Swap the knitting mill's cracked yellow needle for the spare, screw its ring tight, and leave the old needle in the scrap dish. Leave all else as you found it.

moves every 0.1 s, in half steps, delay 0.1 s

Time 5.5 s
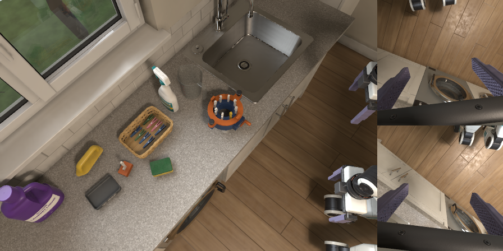C565 R628726370500600500481500402128e694694377 L597741289500600500481500402128e641693231

hold
R500496500 L500496500
R500486500e500486500 L500486500e500486500
R500472500e500470500 L500472500e500468500
R500458500e500460500 L500458500e500460500
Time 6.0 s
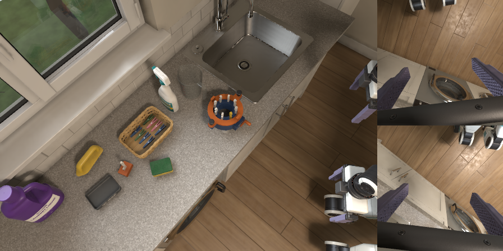C565 R628724370500600500481500402128e694693377 L597738289500600500481500402128e641692231

R500450500e496456496 L500450500e500460504
R500452500e496456496 L500452500e500460504
R500458500e500460500 L500460500e500460500
R500458500e500460500 L500460500e500460500
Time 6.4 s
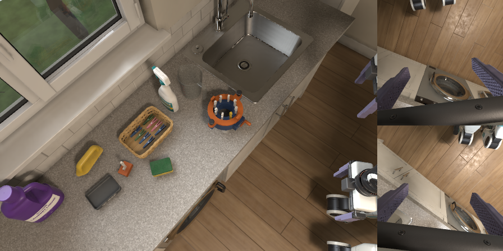C565 R628713370500600500481500402128e693684376 L597728289500600500481500402128e641683232

R500460500e500460500 L500458500e500460500
R500462500e500460500 L500460500e500460500
R500462500e500460500 L500462500e500460500
R500462500e502460500 L500462500e500460500
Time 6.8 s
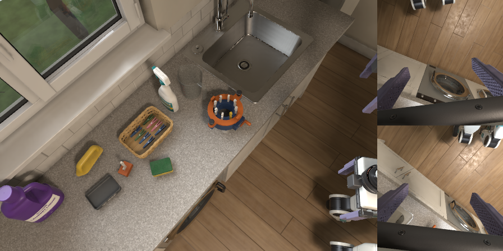C565 R628704370500600500481500402128e693675376 L597719289500600500481500402128e641674232

R500460500e500460500 L500460500e500460500
R500462500e502462502 L500462500e500460498
R500472500e503464506 L500472500e498460496
R500486500e505476507 L500486500e499472494
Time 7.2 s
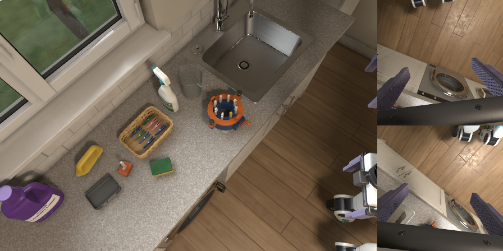C565 R628696370500600500481500402128e693666377 L597710289500600500481500402128e641665232

hold
hold
hold
hold
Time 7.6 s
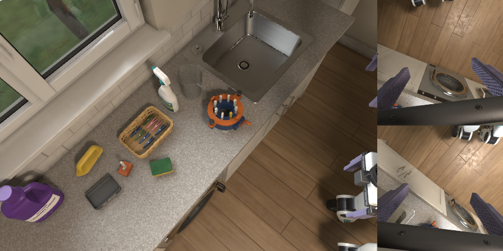C565 R628695370500600500481500402128e694663377 L597709289500600500481500402128e640661231

hold
B503500500
B511500500
B522500500
B534500500
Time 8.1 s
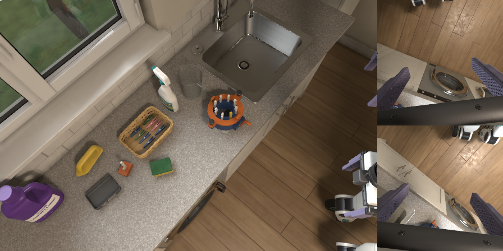C565 R626695371500600500481500402128e692663378 L595709289500600500481500402128e639661231

B544500500
B551500500
B557500500
B561500500
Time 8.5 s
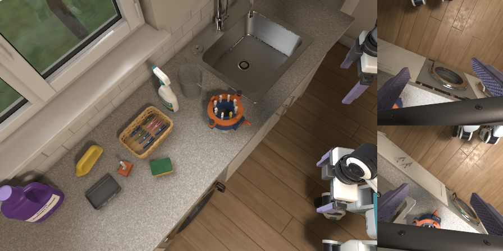C565 R605695375500600500481500402128e674663381 L574709293500600500481500402128e621661235

B564500500
B564500500
B563500500
B559500500
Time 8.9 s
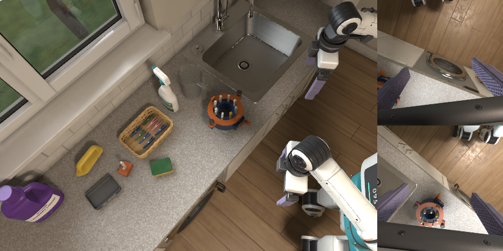C565 R577695380500600500481500402128e646663387 L546709299500600500481500402128e593661240

B554500500
B547500500
B539500500
B529500500
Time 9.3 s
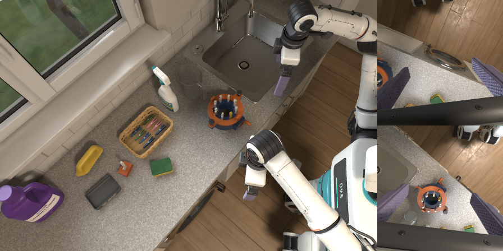C565 R554695385500600500481500402128e622663391 L523710303500600500481500402128e569661245

B518500500
B508500499
B504500493
B509500482
